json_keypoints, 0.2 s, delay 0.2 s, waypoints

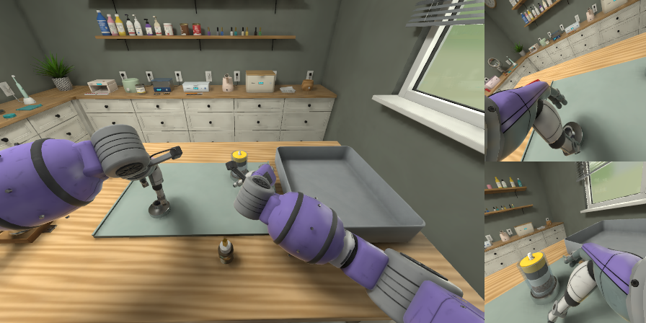R 635 -19 49, 64 39 -66, 60 -79 10, 96, tips 15 -9 124, 24 102 125, 6 103 125, -10 40 66. L 536 234 83, 4 -6 -100, -86 -51 -1, 77, tips 15 -1 124, 23 -93 126, 6 -93 125, -10 -41 66. Base. Head 1 35. Camera 179 1 435, 81 1 -58, 1 -100 0
{"right": {"points": [558.9, -66.5, 128.1, 600.7, 26.9, 42.7, 670.2, -65.2, 54.8], "thumb": [15.0, -8.8, 124.0], "index": [23.9, 102.0, 125.5], "middle": [5.9, 103.0, 125.5], "ring": [-10.1, 40.2, 65.5]}, "left": {"points": [531.0, 240.6, 202.5, 494.6, 209.0, 82.4, 578.1, 258.0, 83.3], "thumb": [14.8, -0.8, 124.3], "index": [23.4, -92.5, 125.6], "middle": [6.0, -92.7, 125.3], "ring": [-9.8, -40.5, 65.9]}, "base": [0.0, 0.0, 0.000], "head": [0.013, 0.619]}

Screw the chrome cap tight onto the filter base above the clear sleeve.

{"right": {"points": [558.9, -66.1, 128.0, 600.7, 27.2, 42.6, 670.2, -64.9, 54.7], "thumb": [15.1, -8.9, 124.3], "index": [23.8, 102.4, 125.3], "middle": [5.9, 102.8, 125.5], "ring": [-10.1, 40.4, 66.2]}, "left": {"points": [527.5, 248.2, 200.8, 485.5, 223.2, 81.0, 569.4, 271.4, 80.6], "thumb": [15.5, -1.6, 124.2], "index": [24.3, -93.1, 125.5], "middle": [6.9, -93.1, 125.3], "ring": [-9.8, -40.7, 65.7]}, "base": [0.3, -0.4, 0.000], "head": [0.012, 0.617]}
